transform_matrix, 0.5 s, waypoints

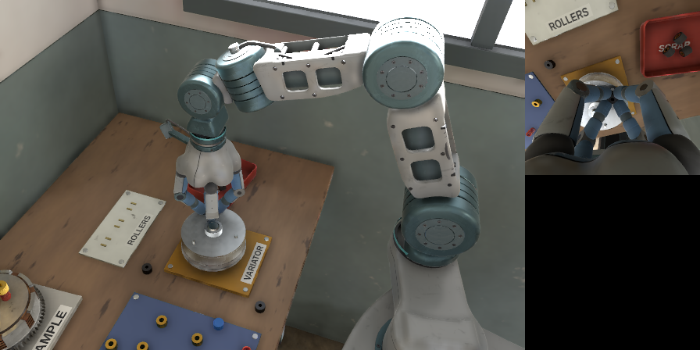R 503 -48 88, 0 0 -100, -77 -64 0, 12, tips 0 -16 156, 16 0 156, 0 15 156, -15 0 156. Camera 130 449 764, 34 -64 -69, -86 -52 5
matrix: 0.639 -0.769 0.001 0.503 -0.769 -0.639 0.000 -0.048 0.001 0.000 -1.000 0.088; gripper: 0.012; thumb: 0.000 -0.016 0.156; index: 0.016 0.000 0.156; middle: 0.000 0.015 0.156; ring: -0.015 0.000 0.156

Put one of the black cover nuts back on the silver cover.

matrix: 0.468 -0.884 0.000 0.503 -0.884 -0.468 0.000 -0.048 0.000 0.000 -1.000 0.088; gripper: 0.000; thumb: 0.000 -0.011 0.154; index: 0.006 0.000 0.151; middle: 0.000 0.005 0.152; ring: -0.005 0.000 0.151
